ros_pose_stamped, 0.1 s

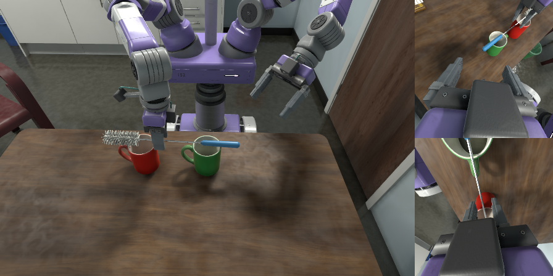R 600 -125 867, 0 -5 -100, 100 0 0, 36. L 534 164 944, 49 -58 -65, -77 -64 0, 94. Camera 1063 15 1369, -68 -2 -73, -3 100 0
right_pose: {position: {x: 0.5997, y: -0.1252, z: 0.8668}, orientation: {x: 0.709, y: 0.705, z: -0.018, w: 0.018}}
right_gripper: {position: 0.0356}
left_pose: {position: {x: 0.5338, y: 0.1644, z: 0.9442}, orientation: {x: 0.823, y: -0.383, z: 0.380, w: 0.178}}
left_gripper: {position: 0.0940}

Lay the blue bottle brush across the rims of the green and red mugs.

right_pose: {position: {x: 0.5992, y: -0.1253, z: 0.8729}, orientation: {x: 0.709, y: 0.704, z: -0.018, w: 0.019}}
left_pose: {position: {x: 0.5338, y: 0.1646, z: 0.9442}, orientation: {x: 0.823, y: -0.384, z: 0.380, w: 0.178}}
